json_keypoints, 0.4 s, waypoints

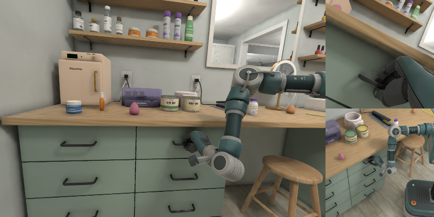R 578 10 664, 74 -38 -56, 41 -41 81, 0, tips 14 38 124, 21 54 125, 4 51 124, -12 50 122, -29 55 111. Camera 305 557 915, 59 -79 -16, -80 -60 5
{"arm": {"points": [489.2, 55.6, 731.7, 573.5, 14.5, 656.3, 581.7, 6.3, 672.6], "thumb": [14.4, 37.9, 123.6], "index": [21.3, 54.1, 125.1], "middle": [3.9, 51.2, 123.7], "ring": [-12.4, 49.9, 121.7], "little": [-29.1, 54.6, 110.8]}}

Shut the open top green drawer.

{"arm": {"points": [488.3, 57.2, 732.0, 566.3, 22.2, 644.1, 586.8, 1.5, 684.8], "thumb": [15.4, 24.2, 124.9], "index": [21.3, 69.8, 125.4], "middle": [3.8, 68.7, 125.5], "ring": [-12.5, 68.3, 121.7], "little": [-27.2, 73.1, 108.9]}}
